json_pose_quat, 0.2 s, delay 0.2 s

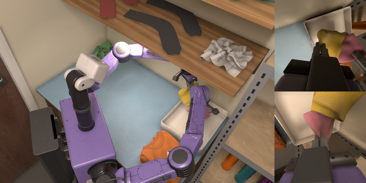R 645 -8 190, 38 8 -92, 77 53 37, 9. L 668 161 191, 25 -17 -95, 0 -98 18, 9. Base. Camera 33 -549 1189, 25 59 -76, 94 -35 4
{"right": {"position": [0.645, -0.008, 0.190], "rotation": [0.150, 0.468, 0.861, 0.131], "gripper": 0.009}, "left": {"position": [0.668, 0.161, 0.191], "rotation": [0.088, 0.988, 0.012, 0.123], "gripper": 0.009}, "base": [0.000, 0.000, 0.000]}

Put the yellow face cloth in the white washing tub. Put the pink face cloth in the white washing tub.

{"right": {"position": [0.660, -0.021, 0.175], "rotation": [0.159, 0.477, 0.855, 0.129], "gripper": 0.005}, "left": {"position": [0.688, 0.148, 0.175], "rotation": [0.095, 0.987, 0.000, 0.129], "gripper": 0.005}}
